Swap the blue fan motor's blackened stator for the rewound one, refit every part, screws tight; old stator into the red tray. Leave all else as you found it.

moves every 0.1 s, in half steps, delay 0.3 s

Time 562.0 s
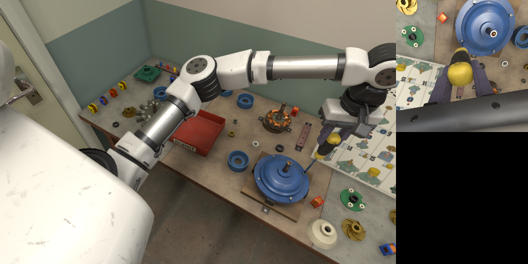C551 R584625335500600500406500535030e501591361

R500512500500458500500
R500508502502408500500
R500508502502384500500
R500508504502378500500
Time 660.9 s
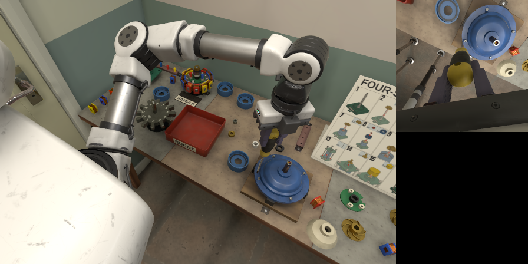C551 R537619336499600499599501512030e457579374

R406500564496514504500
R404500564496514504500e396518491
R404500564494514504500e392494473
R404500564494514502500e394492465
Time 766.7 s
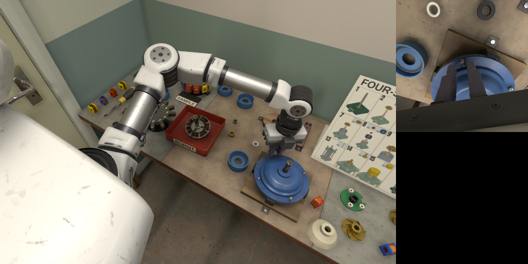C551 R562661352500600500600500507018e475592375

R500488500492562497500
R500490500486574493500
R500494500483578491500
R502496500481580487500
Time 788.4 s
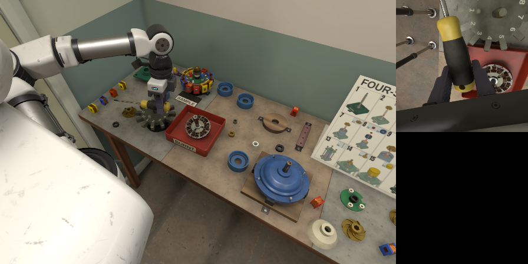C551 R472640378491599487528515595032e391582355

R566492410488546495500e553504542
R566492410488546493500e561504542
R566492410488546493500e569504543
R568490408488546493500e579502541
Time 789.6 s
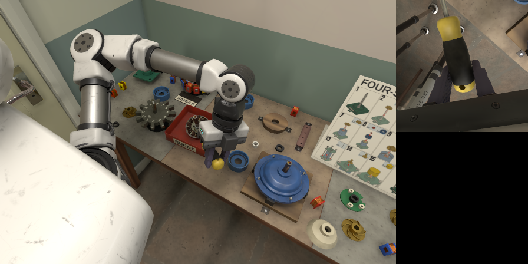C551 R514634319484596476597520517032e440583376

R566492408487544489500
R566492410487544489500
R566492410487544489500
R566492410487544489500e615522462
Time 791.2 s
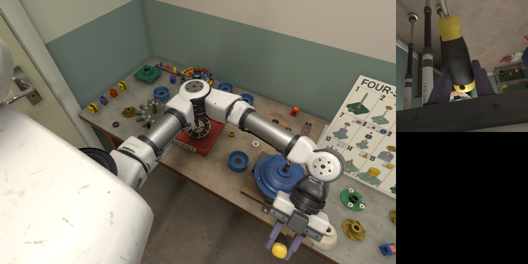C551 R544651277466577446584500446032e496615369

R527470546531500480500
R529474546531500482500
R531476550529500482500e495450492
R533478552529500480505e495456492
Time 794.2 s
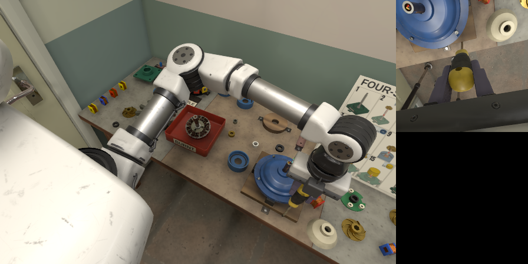C551 R562641306499600499584500446030e493586365

hold
R500498500
R500486500502498498500
R500464498502492498500
R498446498502482498500e497478492
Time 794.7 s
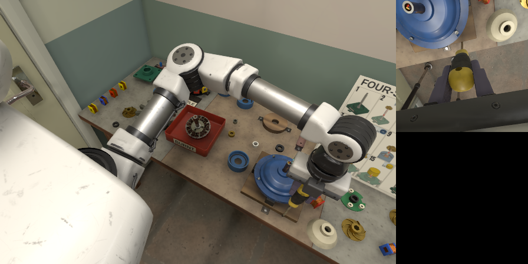C551 R562641306500600499584500446030e493586365

R498436498502462500500e503488492
R500434500502440500500e501482490
R502444502500418500500e501482490
R504456506500408500500e501484492
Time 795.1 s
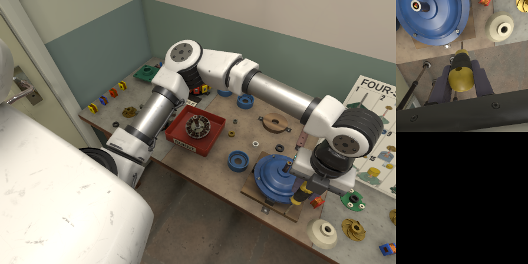C551 R562631306501600500591500459030e492583363

R513476513500430500500
R525488522500458500500
R526500532500474500500
R520504537500478500500
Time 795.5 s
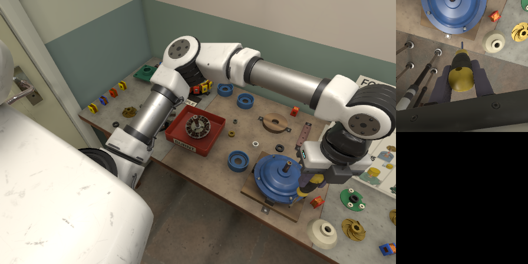C551 R562622307500600500599500510030e492579362

R510506527
R505502510500496500500
hold
hold
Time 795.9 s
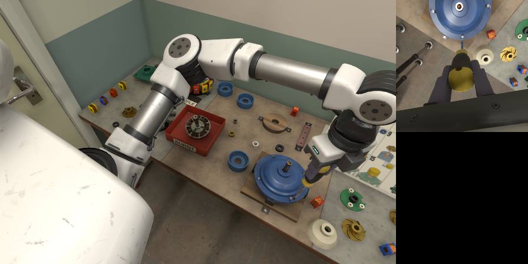C551 R567622313500600500596500529030e492579362

R496506502
R494512502
R496514502
R498514502
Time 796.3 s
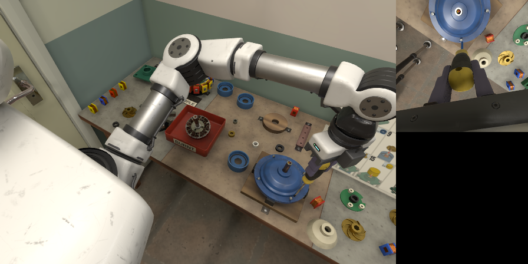C551 R567622313500600500596500529030e492579362

R500516502
R500516500498508500500
R500510500498546500500
R498508500498590500500
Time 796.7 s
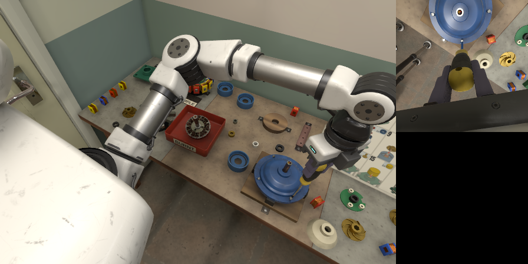C551 R567625314500600500596500529030e491580363

R500508500498616500500e513544511
R500508502498620500500e515548511
R500508502498620500500
R500508502498620500500e502514504
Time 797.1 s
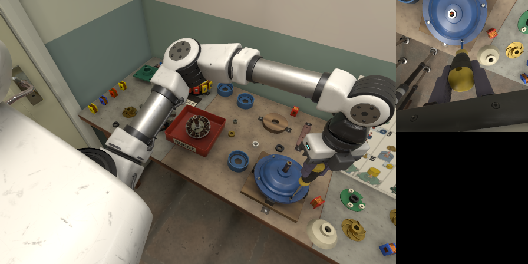C551 R566626314500600500597500477030e493585364

R502508502498622500500e500506502
R502508502498622500500e502508502
R502506500498622500500e500504502
R502506500498620500500
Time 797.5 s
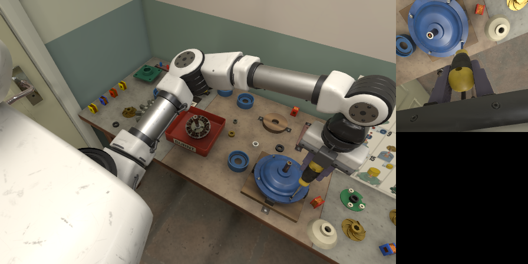C551 R566626314500600500547500412030e494589365

R504506500498620500500e500500500
R504506500498620500500e500500500
R502506500496620500500e498500502
R502506498496622500500e498502502
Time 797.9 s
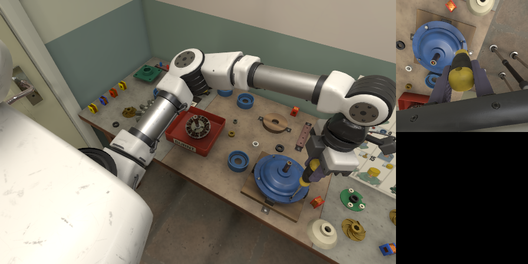C551 R566626315500600500474500403030e495590365

R502506498496622500500
R502506496498622500500e500500500
R502506496498620500500e500500500
R502506496496620500500e500506502
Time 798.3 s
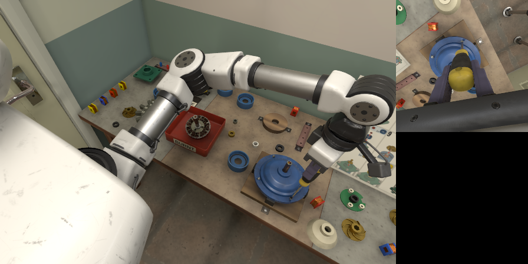C551 R567626315500600500410500457030e495590365

R502506498496622500500e502504500
R502506496496622500500
R500506496496620500500e500500500
R500506496498612500500e498498500
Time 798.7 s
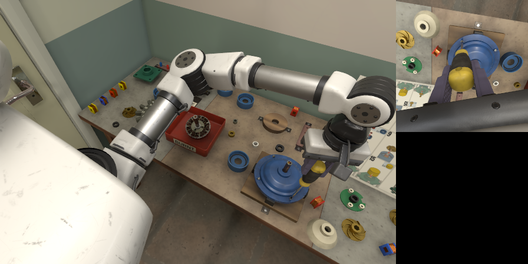C551 R567626315500600500413500549030e495589365

R500506498498574500500
hold
R500506498498506502500
hold
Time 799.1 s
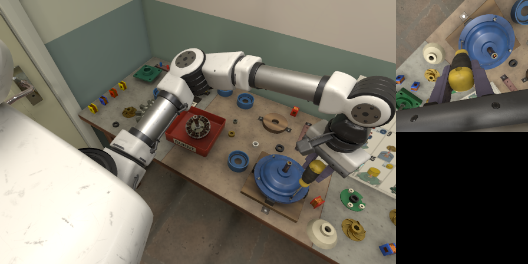C551 R567626314500600501468499595030e495590364

R500506498
R500504500
R500498500
R500492502498492500500
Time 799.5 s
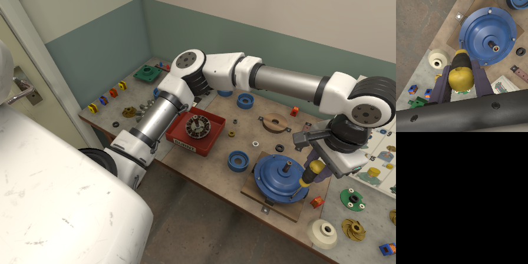C551 R567626314500600501470499596030e495590364

R500490502500452500500
R500492502500408500500
R500496504500386500500
R500500504500382500500
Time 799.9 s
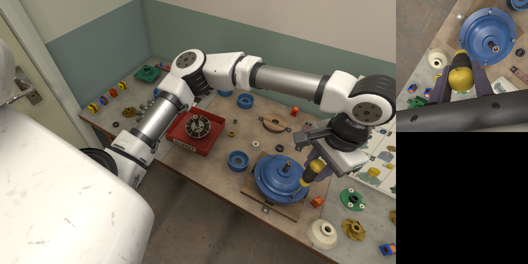C551 R567625314500600500450500587030e495588364

R498500502502382500500
R498500502502380500500e490478495
R498498502502380500500e492486497
R498500502500380500500e500502502
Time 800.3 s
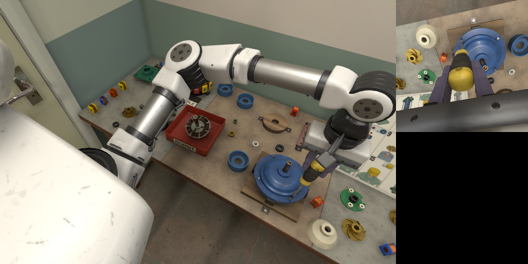C551 R567625315500600500405500530030e492582363

R496500500500382500500e496498502
R496500498502382500500e498504504
R496498498502380500500e498496500
R498500498502380500500e502504502
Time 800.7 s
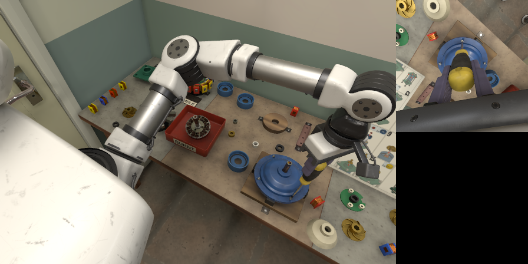C551 R567625315500600499421500439030e491580363

R498500500500380500500e500496498
R498500498500380500500e504506500
R498500498502380500500
R500500496502382500500e504504500
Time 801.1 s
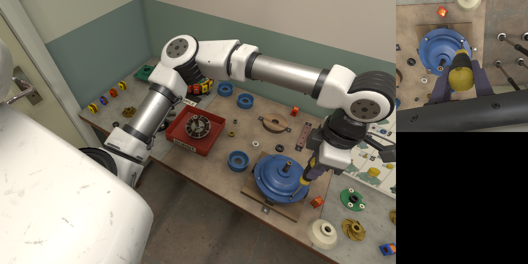C551 R566625315500600500494500400030e490580363

R500498496502380500500e502498498
R502500496500380500500e506508500
R502500498500380500500e500494496
R502500498500380500500e504506500
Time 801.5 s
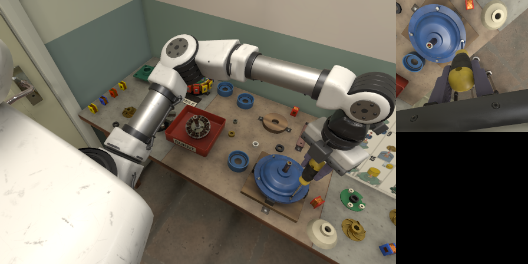C551 R566625314500600500572500430030e491580363

R502500500502380500500e500496498
R502504498502388502500
R502508500500428502500
R500514500500480500500
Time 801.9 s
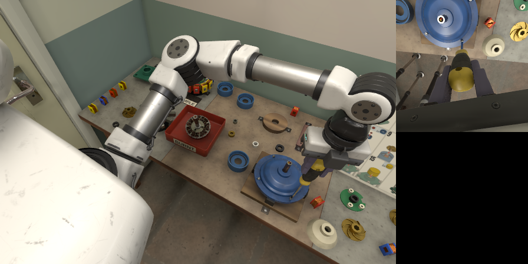C551 R567625314500600500600500508030e491581363

R498512502500542500500
R498506500498592500500
R498508500498616502500e513546515
R498508502498620500500e509536511
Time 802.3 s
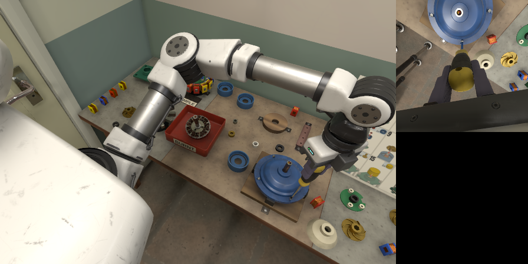C551 R567626314500600500598500517030e491579363

R498508502498622500500e505532510
R498508504498622502500e507532509
R500508504498622502500
R500508504498622502500
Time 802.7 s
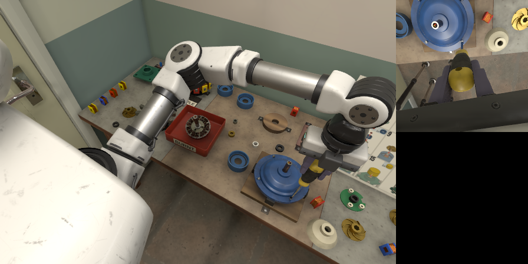C551 R566626314500600500572500431030e492586364

R500508504498622502500e502510502
R502508504498622502500e500504502
R502508502498620502500e496494500
R502508502498620502500e502504500
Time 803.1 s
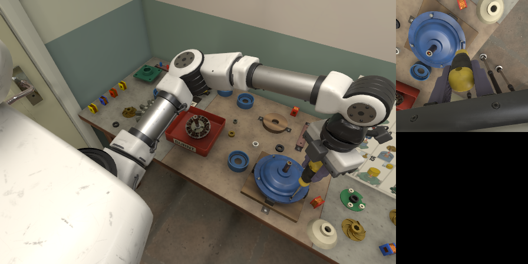C551 R566626315500600500495500400030e494590365

R502508502498622500500e500506502
R502508502498622502500e502502500
R502508500498622502500e504508500
R502508500498622500500e500500500
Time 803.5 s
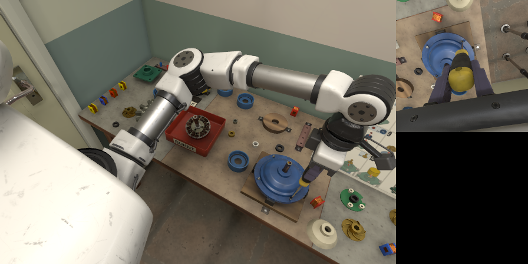C551 R566626315500600500428500430030e494590365

R502508500498622500500e502504500
R502508498498622500500e504508500
R504508498500622500500e504502498
R502508498500622502500e506508498
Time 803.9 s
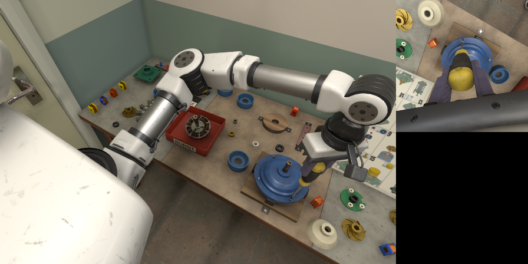C551 R567626315500600499402500519030e494590365

R502508498498622500500e500500500
R502508498498614500500e500500500
R500508498498574500500
R500508498500532500500
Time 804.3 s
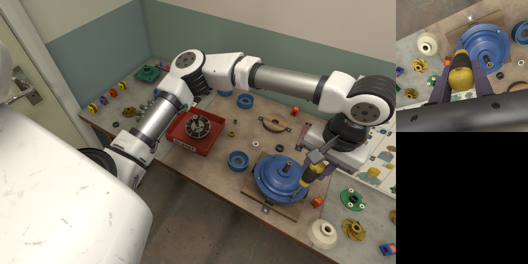C551 R567626315500600500450500586030e495590365

hold
hold
R500500502
R500492502498492500500
